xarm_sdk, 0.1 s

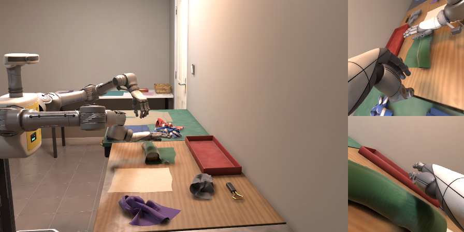R 731 -11 40, 54 1 -84, 84 3 54, 39, tips 30 105 101, 29 155 105, 5 166 110, -19 156 105. L 655 263 173, 0 0 -100, -65 76 0, 31, tips 15 -27 134, 25 -74 135, 7 -74 135, -11 -74 131. Base. Camera 651 -1625 571, 11 97 -21, 99 -11 1
right.set_servo_cartesian([730.9, -10.6, 39.7, 147.4, 0.2, 91.6])
right.set_gripper_position(323)
right.move_thumb(30.4, 104.6, 101.1)
right.move_index(28.8, 154.6, 104.9)
right.move_middle(4.8, 166.0, 109.8)
right.move_ring(-18.9, 156.4, 105.1)
left.set_servo_cartesian([655.0, 263.3, 173.5, -180.0, 0.2, -139.4])
left.set_gripper_position(252)
left.move_thumb(14.8, -27.3, 133.9)
left.move_index(25.0, -74.3, 135.3)
left.move_middle(6.6, -74.3, 135.4)
left.move_ring(-11.1, -74.0, 131.0)
base.move(0.0, 0.0, 0.0)

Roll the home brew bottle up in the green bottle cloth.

right.set_servo_cartesian([709.2, -6.6, 35.7, 147.7, 0.3, 91.6])
right.move_thumb(30.6, 104.1, 101.5)
right.move_index(28.7, 154.6, 104.8)
right.move_middle(4.8, 166.1, 109.7)
left.set_servo_cartesian([655.0, 263.2, 173.5, -180.0, 0.3, -139.4])
left.move_thumb(14.7, -26.9, 133.9)
left.move_index(24.9, -74.1, 135.5)
left.move_middle(6.7, -74.3, 135.4)
base.move(-0.1, 0.0, 0.0)
